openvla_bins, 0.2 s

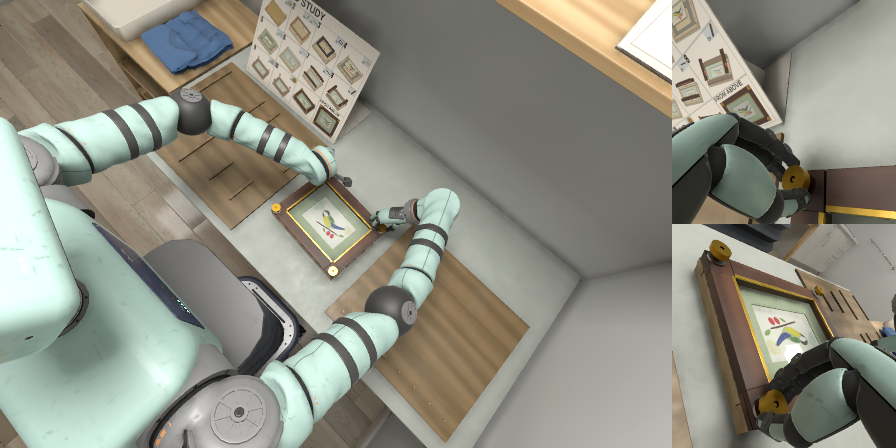R 130 10 881, -8 35 93, -97 -26 1, 17, tips 13 24 104, 21 53 105, 5 54 105. L -29 -159 929, -8 35 93, -15 92 -36, 17, tips 12 -25 104, 20 -55 105, 4 -53 105. Base. Camera 871, 8 -35 -93

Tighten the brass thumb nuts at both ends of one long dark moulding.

128 128 128 127 131 136 7 128 129 127 127 127 127 128 127 128 128 128 128 127 131 136 5 128 128 128 128 128 128 128 128 128 128 128 128
